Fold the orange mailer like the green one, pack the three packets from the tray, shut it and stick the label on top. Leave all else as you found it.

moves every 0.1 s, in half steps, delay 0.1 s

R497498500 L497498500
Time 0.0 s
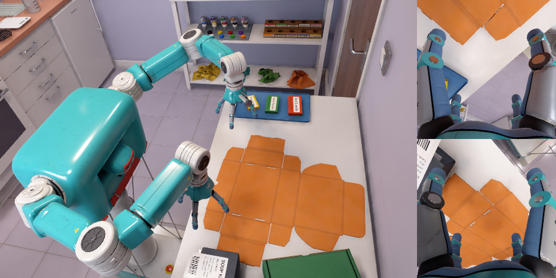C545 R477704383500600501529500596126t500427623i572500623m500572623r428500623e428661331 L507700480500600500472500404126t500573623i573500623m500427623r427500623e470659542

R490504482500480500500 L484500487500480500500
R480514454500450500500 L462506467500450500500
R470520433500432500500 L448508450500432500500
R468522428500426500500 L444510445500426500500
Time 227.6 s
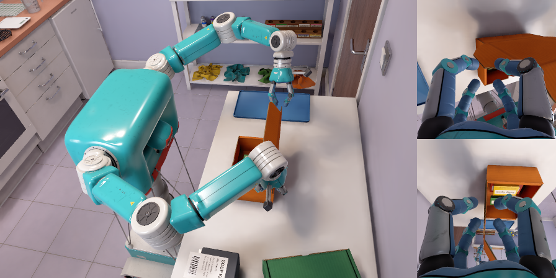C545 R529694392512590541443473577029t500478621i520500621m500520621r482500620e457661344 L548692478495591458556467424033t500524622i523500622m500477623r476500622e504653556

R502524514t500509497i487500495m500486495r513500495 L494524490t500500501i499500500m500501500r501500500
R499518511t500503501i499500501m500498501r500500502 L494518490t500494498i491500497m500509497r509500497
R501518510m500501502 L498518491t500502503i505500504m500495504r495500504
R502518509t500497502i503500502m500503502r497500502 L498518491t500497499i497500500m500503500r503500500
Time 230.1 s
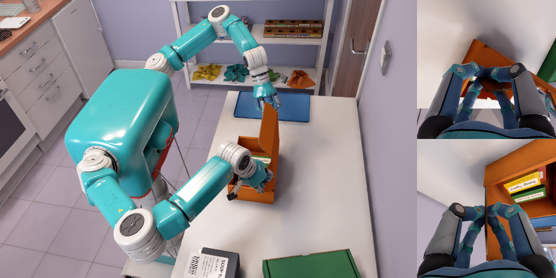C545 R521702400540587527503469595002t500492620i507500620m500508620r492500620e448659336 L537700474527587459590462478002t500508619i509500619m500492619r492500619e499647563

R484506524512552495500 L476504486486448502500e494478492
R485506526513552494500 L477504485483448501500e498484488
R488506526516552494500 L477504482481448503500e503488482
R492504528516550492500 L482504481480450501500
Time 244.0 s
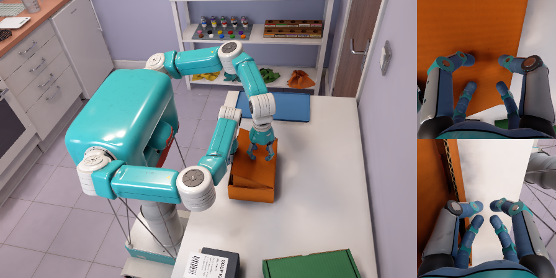C545 R492726445484599504445488583018t500484623i516500623m500516623r485500623e476672375 L526713440500600500583501556048t500531623i530500623m500469623r470500623e507659510

R497498500500500503500 L491512502
R498496501
hold
hold
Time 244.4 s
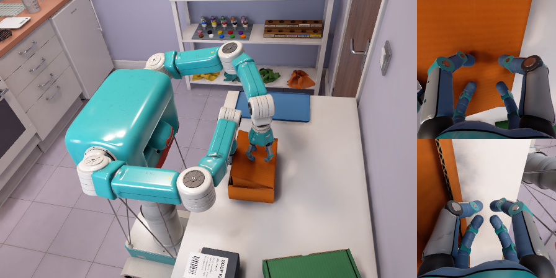C545 R492727445482598504446487583019t500484623i516500623m500516623r484500623e477673375 L526714440499600500583501556048t500531623i530500623m500469623r470500623e508659510

R493494501 L493510501500502497500
R486494502t500498500i501500500r499500500 L493514501501502494500
R479490500500498497500 L494514502499500493500
R474486493498500491500t500497500i503500500m500503500r496500500 L493514504498500494500m500495502
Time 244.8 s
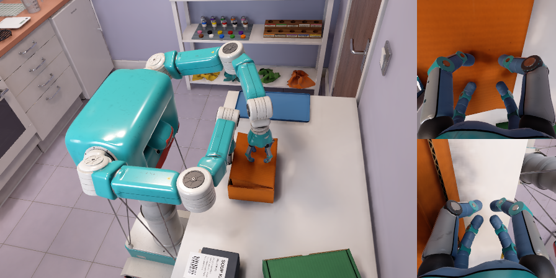C545 R490727445483598504446487583020t500482623i516500623m500516623r484500623e476673375 L526716440502600500583499555049t500531623i531500624m500468623r469500623e508659511

R469476479495500478500t500498500i503500500 L493518504499500493500m500496502
R465466464493500467500t500497500i504500500m500505500r496500500 L491520502498500491500m500497501
R463458455492500460500t500497500i504500500m500505500r496500500e475442458 L491518502498500491500i501500500m500498501
R465462459492500462500 L494514502499500493500i499500499
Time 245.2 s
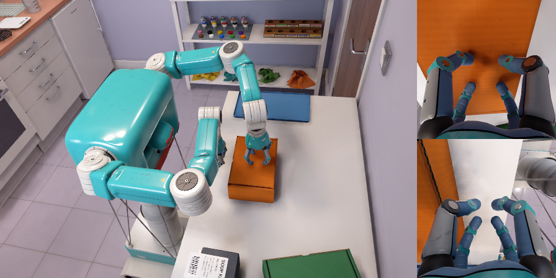C545 R483720438506600499445504583028t500479623i520500623m500520623r480500623e473664367 L524719440508600498583495556050t500531623i532500624m500467624r470500623e508660513

R478474474494500477500m500502500 L497512503499500493500m500499500
R491488489497500490500 L497514503501500494500
Ri501500500 Li499500500m500499501
R499498498
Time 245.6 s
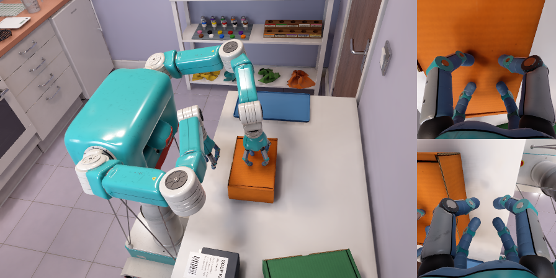C545 R480717435518598497446513583031t500478623i522500623m500522623r478500623e471659365 L524720440511599497583492556049t500531623i531500623m500468623r470500623e508659513

Lm500500501
hold
R501498494503502500500t500499500i501500500m500501500r499500500 L500510503500500497500i499500501
R498494454512518495500 L500498503
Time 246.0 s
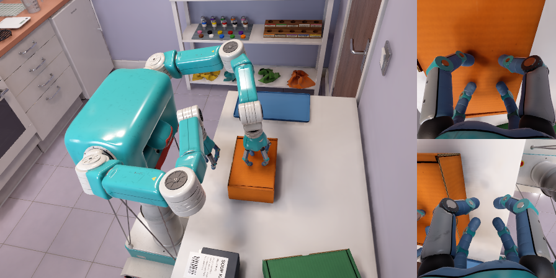C545 R480717434517598497446512583031t500478623i522500623m500522623r478500623e470659364 L524720440511599497583493556049t500531623i531500623m500468623r470500623e508659513

R497492412524534491500i502500500m500502500r498500500 L500482503m500501501
R494492387529540491500t500499500i501500500 L500466500m500501501
R494492387532540494500t500498500i502500500m500502500r498500500 L501458507500500500500t500497501i497500500m500504500r503500501
R496494389532542494500i501500500m500501500 L514468545492500506500t500494499i489500497m500510497r509500498
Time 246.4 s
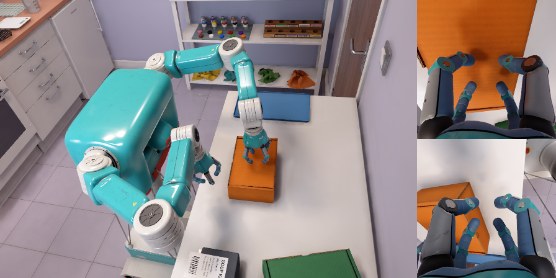C545 R480716416523597509468499595034t500476623i524500623m500524623r476500623e457662344 L524716441512599497583492556049t500531623i530500624m500468624r470500623e508657514

R496496389533542496500i501500500m500501500 L528480583485500513500t500498500i496500499m500505499r503500500
R491498393533540496500i501500500m500501500r499500500 L534486600482502515500t500496499i494500498m500507498r506500498
R486498392533540493500t500499500i502500500m500502500r499500500 L532486598483502517500t500489496i486500494m500515494r514500494
R476498390534540490500r499500500 L524488579486502514500t500499500i500500501m500501500r501500500
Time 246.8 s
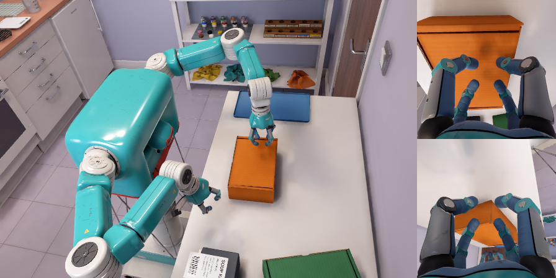C545 R479716389533591526501472596037t500475623i525500623m500525623r475500623e414663320 L531711460501599485583508555032t500524622i521500621m500478621r478500621e510658538

R466500393535540489500t500498500r498500500 L519490560488500510500t500492497i489500496m500512496r512500496
R454500401536538483500 L510494534t500504503i507500504m500493504r494500504
R444498411533536477500i501500500m500501500e347432560 L502496512498500501500t500496499i494500498m500506498r506500498
R443496425528530474500 Lt500504502i508500503m500492503r493500503
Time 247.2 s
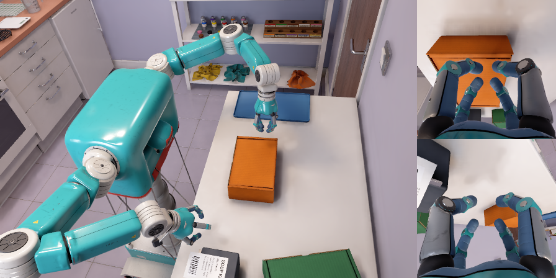C545 R471716370549580536520450584040t500473623i526500623m500526623r473500623e385653324 L533711468496598479583515554025t500521622i518500621m500482621r482500621e509660547

R448496441522524474500 L499498498
R448498450521522475500t500499500i501500500m500501500r499500500
R441500451524522475500 Lt500502501
R438502450525520474500e399566553
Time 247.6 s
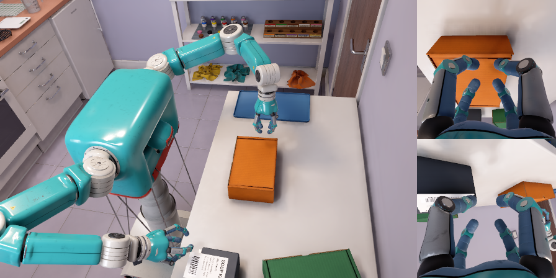C545 R458715356572559536524430567042t500472623i527500623m500527623r473500623e355652339 L533711468496598480583515554033t500524623i523500623m500477623r477500623e509660546

R443502459524516475500e419564552
R465500477514508483500e454538533
Re488512510
R500500500
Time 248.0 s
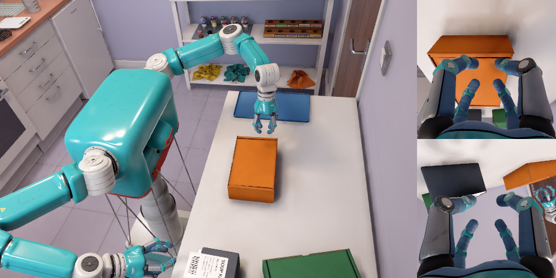C545 R451715350581545536519420557042t500472623i528500623m500528623r472500623e344661346 L533710468496598480583515554034t500524623i524500623m500476623r477500623e509660546

R500500500500500503500
hold
hold
R523526494498500494500t500501500i499500500m500499500e515540474
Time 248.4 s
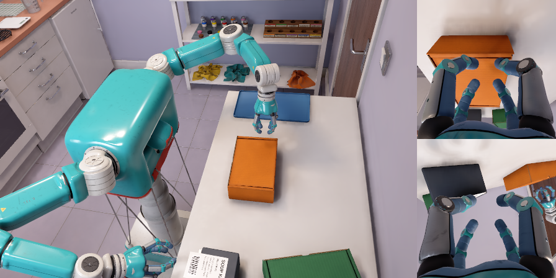C545 R451715350581546536520420557042t500472623i528500623m500528623r472500623e344660346 L533711468496598480583515554034t500524623i524500623m500476623r477500623e509660546

R548552489497500490500t500507498i490500497m500490497r509500497e534564451
R549544487t500504500i496500500m500496500r503500500
R536520490500500497500t500505500i495500500m500495500r504500500
R530506496t500504500i498500501m500498501r502500501
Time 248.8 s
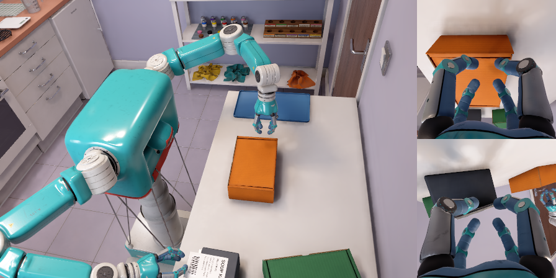C545 R460724348583542536516420558033t500477623i523500623m500523623r476500622e351670337 L533711468496598480583515554034t500524623i524500623m500476623r477500623e509660546

R529502494t500503500r504500500e526510478
R519500495t500507497i490500496m500490496r510500496e514512488
Rt500514494i479500490m500480490r520500491
Rt500501499i497500499m500497499r502500499
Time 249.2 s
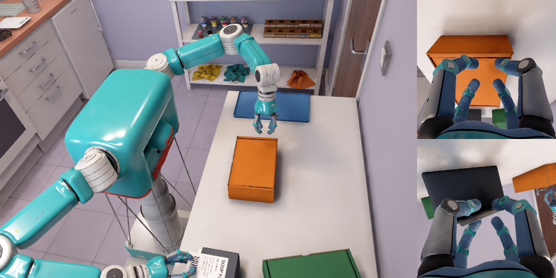C545 R465724347583542536515420558015t500485621i514500620m500514620r482500621e355672334 L533711468496598480583515554034t500524623i524500623m500476623r477500623e509660546

Rt500504499i493500497m500494498r509500497
Rt500509495i482500489m500487493r521500488
Rt500521485i470500475m500473477r533500475
Rt500520485i467500471m500473476r535500471
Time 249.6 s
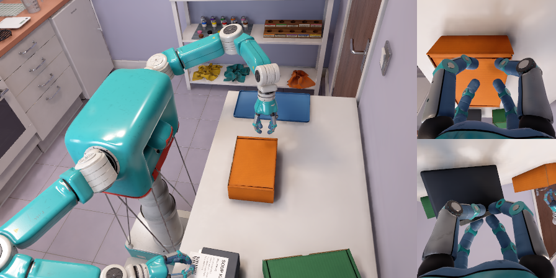C545 R465724347584542536515420558003t500491618i512500620m500507617r486500620e355672334 L533711468496598480583515554034t500524623i524500623m500476623r477500623e509660546

hold
Rt500517487i470500473m500475477r530500474
Rr529500475
Ri471500474
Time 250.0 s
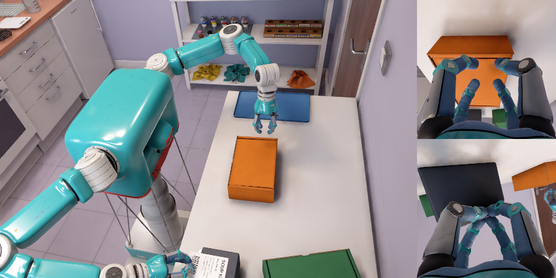C545 R465723347584541536514420558000t500493617i509500619m500506617r489500619e354673334 L533711468496598479583515554034t500524623i524500623m500476623r477500623e509660546

hold
hold
R489502499
R480496501
R471490503
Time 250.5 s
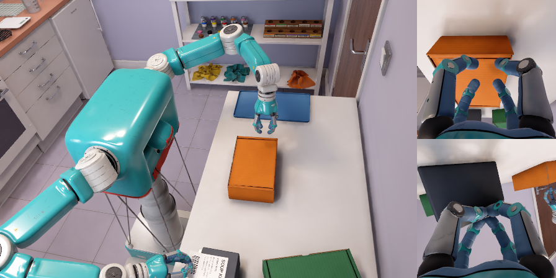C545 R465723347584541536514420558000t500493617i509500618m500506617r491500618e354673334 L534711468496598480583515554034t500524623i524500623m500476623r477500623e509660546

R468484506
R471478506r525500478
R474470506500500503500
R477460506501500504500t500510493i477500482m500481485r518500485
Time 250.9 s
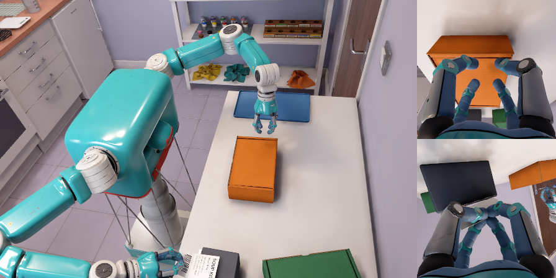C545 R459719348583542536516420558000t500494616i508500618m500506616r494500617e349670339 L533711468496598480583515554034t500524623i524500623m500476623r477500623e509660546

R480450504501500507500t500507495i481500486m500485489r514500489
R485442504502500509500
R494436502502500509500
R498432501502500509500
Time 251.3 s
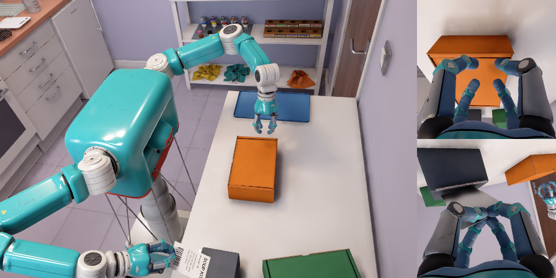C545 R455706349581547536521420557000t500493617i508500618m500506616r494500617e345661345 L533711468496598480583515554034t500524623i524500623m500476623r477500623e509660546

R503438500502500509500e499480506
R503460500
hold
hold
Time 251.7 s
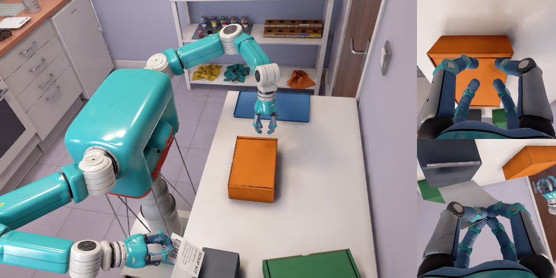C545 R456698349579550536524421556000t500493617i508500618m500506616r494500617e345659345 L533711468496598480583515554034t500524623i524500623m500476623r477500623e509660546

hold
R530496527501498504500e528490474
R561496554502496512500e561474449
R572496565502496514500
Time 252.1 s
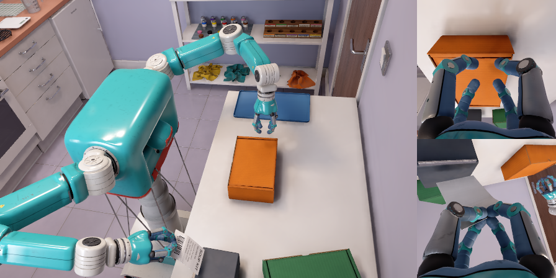C545 R462698354576553538526422556000t500493617i508500618m500506616r494500617e351656340 L533710468496598480583515554034t500524623i524500623m500476623r477500623e509660546

R571496566502496514500
R568494566502496512500
R568494569502496509500
R563496572504498507500
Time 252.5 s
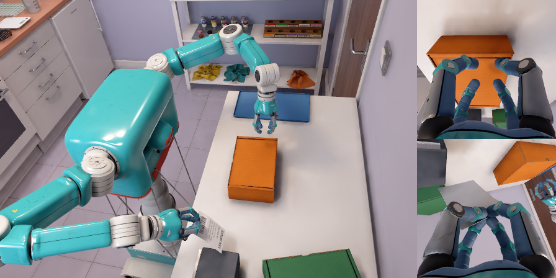C545 R476698367570559541531424557000t500493617i508500618m500506616r493500617e367650332 L533710468496598480583515554034t500524623i524500623m500476623r477500623e509660546

R558498576502500506500
R554496577
R554494577
R553496579
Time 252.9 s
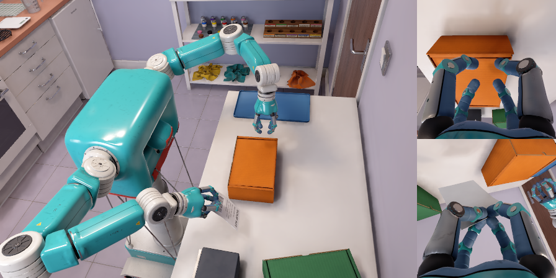C545 R490698386567561543533424556000t500493617i508500618m500506616r494500617e396657321 L533711468496598480583515554034t500524623i524500623m500476623r477500623e509660546

R548496582500502497500
R542496585501502494500
R538496589499502493500
R536498590498504491500
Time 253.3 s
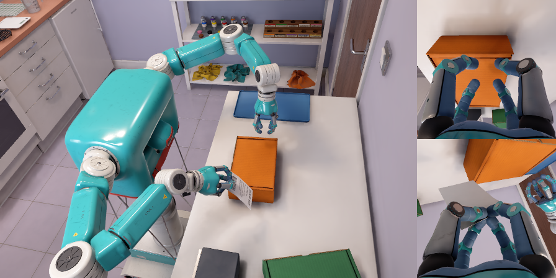C545 R500698404570558542531423556000t500493617i508500618m500506616r494500617e423667322 L533711468496598480583515554034t500524623i524500623m500476623r477500623e509660546

R536498590498504491500
R538498589499502493500
R539498587499502493500
R539498587499502493500
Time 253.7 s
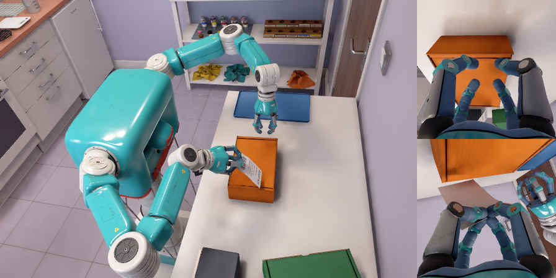C545 R508698423574555540528422556000t500493617i508500618m500506616r494500617e448674334 L533711468496598480583515554034t500524623i524500623m500476623r477500623e509660546

R538498586499502493500e584514573
R531506571e563510562
R522512552499500496500
R510520528499500496500
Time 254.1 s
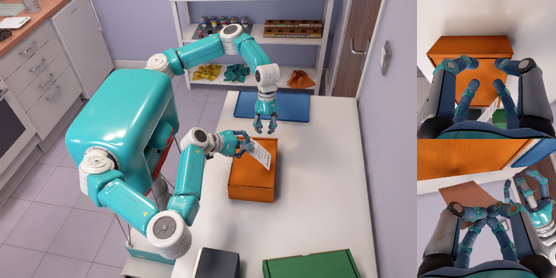C545 R516699439576552539526421556000t500493617i508500618m500506616r494500617e462677348 L533711468496598480583515554034t500524623i524500623m500476623r477500623e509660546

R499526511499500496500
R496516501
hold
hold
